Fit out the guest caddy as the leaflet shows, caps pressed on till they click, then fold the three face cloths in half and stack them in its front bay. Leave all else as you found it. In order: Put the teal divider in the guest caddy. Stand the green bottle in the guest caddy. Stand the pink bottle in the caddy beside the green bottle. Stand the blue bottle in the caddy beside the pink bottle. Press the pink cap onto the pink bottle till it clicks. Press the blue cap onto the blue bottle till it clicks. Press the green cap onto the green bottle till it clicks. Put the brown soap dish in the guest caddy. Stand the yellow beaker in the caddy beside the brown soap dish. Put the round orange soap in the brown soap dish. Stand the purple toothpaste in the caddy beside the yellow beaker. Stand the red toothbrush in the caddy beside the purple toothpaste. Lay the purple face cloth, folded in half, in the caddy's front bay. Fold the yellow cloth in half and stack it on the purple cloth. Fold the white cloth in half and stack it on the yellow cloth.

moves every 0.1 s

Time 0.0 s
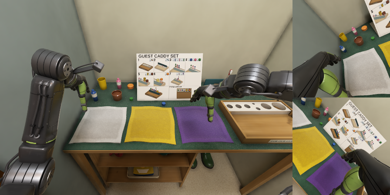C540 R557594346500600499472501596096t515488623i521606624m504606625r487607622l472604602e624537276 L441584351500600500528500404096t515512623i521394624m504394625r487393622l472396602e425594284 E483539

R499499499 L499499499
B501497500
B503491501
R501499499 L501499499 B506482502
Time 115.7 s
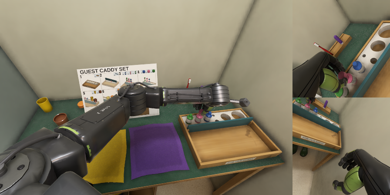C542 R628605260501600497528503596042t515518624i521575625m504575625r488576622l472578609e610600179 L572624359498600503475502403016t515468624i521438625m504436625r488442622l472440610e489575330 E530542

L499499499502500501500
hold
L498499500501500501500
L498500500502500501500
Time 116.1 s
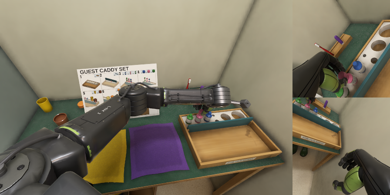C542 R628605260501600497528503596042t515518624i521575625m504575625r488576622l472578609e610600179 L572624360496600505475504403016t515468624i521438625m504436625r488442622l472440610e490574330 E530542

L499500499502500501500
L499499498501500501500
L498499499501500501500
L498499500502500501500
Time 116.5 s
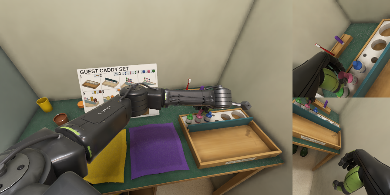C542 R628605260501600497528503596042t515518624i521575625m504575625r488576622l472578609e610600179 L572624359495600507475506403016t515468624i521438625m504436625r488442622l472440610e490574330 E530542

hold
L499500499501500501500
L499501499
L499501499
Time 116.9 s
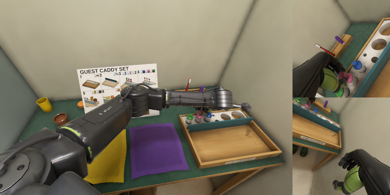C542 R628605260501600497528503596042t515518624i521575625m504575625r488576622l472578609e610600179 L572625359493599509475507403016t515468624i521438625m504436625r488442622l472440610e491575329 E530542

L498501500t500486495
L498501500
L498501500
L499501499
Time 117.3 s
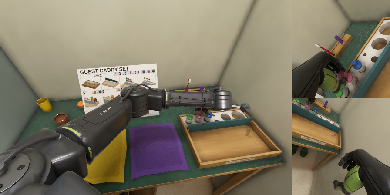C542 R628605260501600497528503596042t515518624i521575625m504575625r488576622l472578609e610600179 L572625360493599509475507403016t515468624i521438625m504436625r488442622l472440610e491575329 E530542

L499502499
hold
L499501500
L499501500
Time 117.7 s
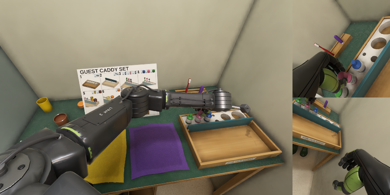C542 R628605260501600497528503596042t515518624i521575625m504575625r488576622l472578609e610600179 L572626359493599509475507403016t515468624i521438625m504436625r488442622l472440610e491575329 E530542

L499502499
L498501499
L498501500
L499501500
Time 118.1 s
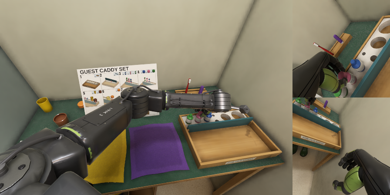C542 R628605260501600497528503596042t515518624i521575625m504575625r488576622l472578609e610600179 L572627359493599509475507403016t515468624i521438625m504436625r488442622l472440610e491576329 E530542

L499501500
L499501500
L498501500
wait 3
Lt501481495i500510497m501509497
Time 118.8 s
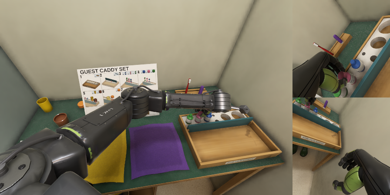C542 R628605260501600497528503596042t515518624i521575625m504575625r488576622l472578609e610600180 L572628360494599509475507403016t515468624i521438625m504436625r488442622l472440610e491576329 E530542

L498502500t501480494i500511497
Lm501509496
L498503500
L498504500
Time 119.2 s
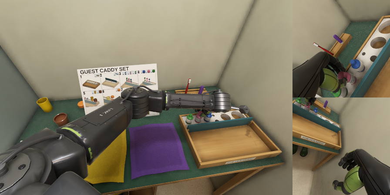C542 R628605260501600497528503596042t515518624i521575625m504575625r488576622l472578609e610600180 L572628360494599509475507403015t514467624i522439625m504436625r488442622l472440610e491576329 E530542

hold
L498504499
L498505499
hold
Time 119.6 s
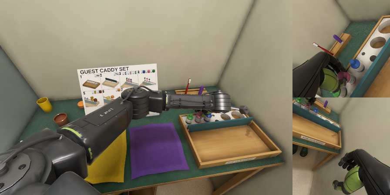C542 R628605261501600497528503596042t515518624i521575625m504575625r488576622l472578609e610600180 L573628360494599509475507404015t514467624i522439625m504436625r488442622l472440610e491577329 E530542

L498505500t502480493
hold
L498505500
L497505500
hold
L497505500
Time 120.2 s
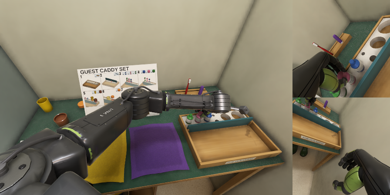C542 R628605261501600497528503596042t515518624i521575625m504575625r488576622l472578609e610600180 L573628360494599509475507404015t515467624i522440625m504436625r488442622l472440610e491577329 E530542

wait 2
L498504500
L498502500
L497501500t503480493
L497499500
L498498500
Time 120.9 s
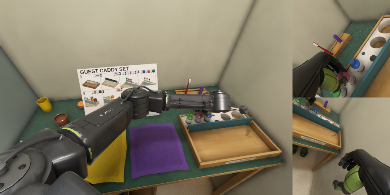C542 R628605260501600497528503596042t515518624i521575625m504575625r488576622l472578609e610600180 L572628360493599509475507403015t515467624i522439625m504436625r488442622l472440610e491577329 E530542

L498497499
Le501496501
hold
hold
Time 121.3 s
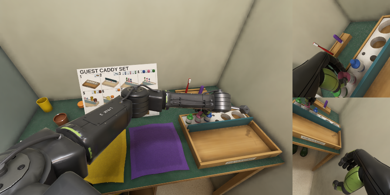C542 R628605260501600497528503596042t515518624i521575625m504575625r488576622l472578609e610600179 L572627359493599509475507403015t516467624i522439625m504436625r488442622l472440610e491575329 E530542

hold
L499498500
L499497500
L499496500
L498496500
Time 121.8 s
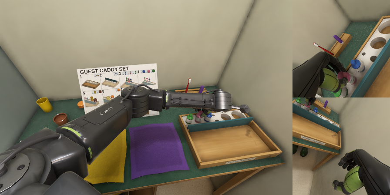C542 R628605260501600497528503596042t515518624i521575625m504575625r488576622l472578609e610600179 L572627359493599509475507403015t516467624i522439625m504436625r488442622l472440610e491575329 E530542

L498497500
hold
hold
L499500499
L499501499
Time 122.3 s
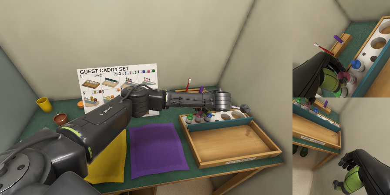C542 R628605260501600497528503596042t515518624i521575625m504575625r488576622l472578609e610600179 L572627359493599509475507403015t516467624i522439625m504436625r488442622l472440610e491575329 E530542

L499502500
L498501500
hold
L498500500
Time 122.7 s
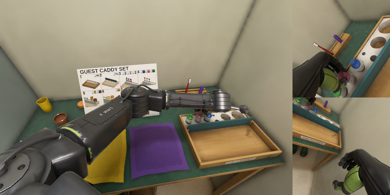C542 R628605260501600497528503596042t515518624i521575625m504575625r488576622l472578609e610600179 L572627359493599509475507403015t516467624i522439625m504436625r488442622l472440610e491575329 E530542

hold
L499499499
Lt501485495i499508497m501507498
Lt500495499i499503499m500502499
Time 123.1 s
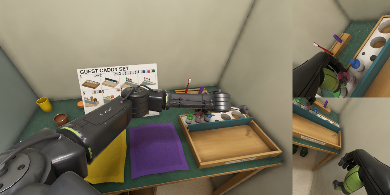C542 R628605260501600497528503596042t515518624i521575625m504575625r488576622l472578609e610600179 L572628359493599509475507403015t516467624i522439625m504436625r488442622l472440610e491576329 E530542

Lt500501500i500499500m500499500r500499500l500499500
Lt500503500i500497500m500497500r500496500l500496500
Lt500505500i500495500m500495500r500494500l500494500
Lt500511500i500489500m500490500r500487500l500490500
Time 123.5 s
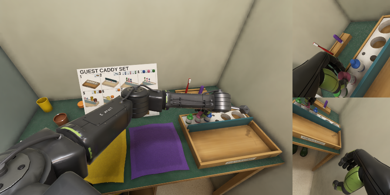C542 R628605260501600497528503596042t515518624i521575625m504575625r488576622l472578609e610600179 L572628359493599509475507403023t516472624i522435625m504432625r488438622l472435610e491576329 E530542

Lt500509500i500491500m500493500r500488500l501491500
Lt500505500i500495500m500498500l500491500
Lm500501500
hold
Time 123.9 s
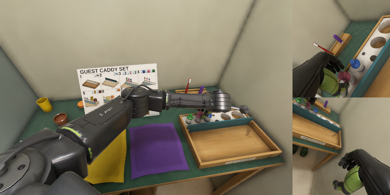C542 R628605260501600497528503596042t515518624i521575625m504575625r488576622l472578609e610600179 L572628359493599509475507403036t515479625i522428625m504427625r488427622l472426610e491576329 E530542

hold
L498494500
L498489500
L499482500
L499478499
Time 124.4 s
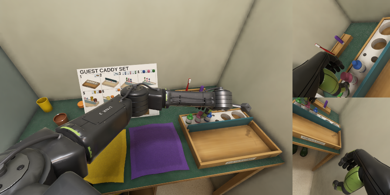C542 R628605260501600497528503596042t515518624i521575625m504575625r488576622l472578609e610600179 L572624359493599509475507403036t516479625i522428625m504427625r488427622l472425610e491574329 E530542

L498480499
L498486499
L499492500
hold
